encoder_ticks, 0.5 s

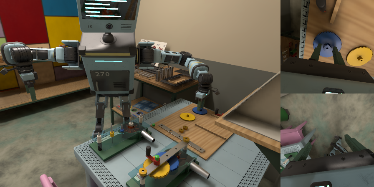R joints 143 81 -100 125 -81 97 -82, 394 -388 931, 1 0 -100, -81 -58 -1, 110. L joints 136 116 -117 110 79 -79 -141, 260 611 757, 0 1 -100, 67 -74 -1, 37. Torso joints 339. Base. Camera 1263 96 1308, -91 9 -40, 9 100 2
3678,2974,911,3467,1123,3153,1116,110,3597,3366,718,3301,2946,1145,445,37,339,0,0,2048

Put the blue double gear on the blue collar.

3678,2974,910,3467,1123,3153,1116,110,3619,3370,695,3298,2935,1146,444,37,339,0,0,2048
